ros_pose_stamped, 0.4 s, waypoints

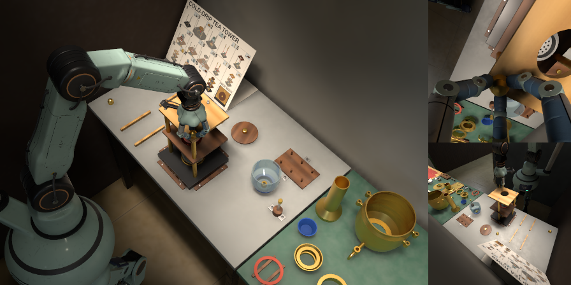R 377 -250 1031, 0 0 -100, 92 -39 0, 20, tips 0 -18 146, 16 9 145, -15 10 146. Base. Camera -377 -677 2256, 51 24 -83, 43 -90 1
pose: {position: {x: 0.3765, y: -0.2497, z: 1.0310}, orientation: {x: 0.833, y: 0.554, z: 0.000, w: 0.001}}
gripper: {position: 0.0199}
thumb: {thumb_x: 0.0000, thumb_y: -0.0181, thumb_z: 0.1458}
index: {index_x: 0.0155, index_y: 0.0093, index_z: 0.1451}
middle: {middle_x: -0.0148, middle_y: 0.0097, middle_z: 0.1457}
base: {forward: 0.0000, left: 0.0000, turn_left: 0.000}

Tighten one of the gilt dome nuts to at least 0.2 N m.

pose: {position: {x: 0.3762, y: -0.2489, z: 1.0320}, orientation: {x: 0.990, y: 0.140, z: 0.003, w: 0.000}}
gripper: {position: 0.0052}
thumb: {thumb_x: 0.0000, thumb_y: -0.0049, thumb_z: 0.1395}
index: {index_x: 0.0010, index_y: 0.0000, index_z: 0.1369}
middle: {middle_x: -0.0009, middle_y: -0.0044, middle_z: 0.1357}
base: {forward: 0.0001, left: -0.0001, turn_left: 0.000}
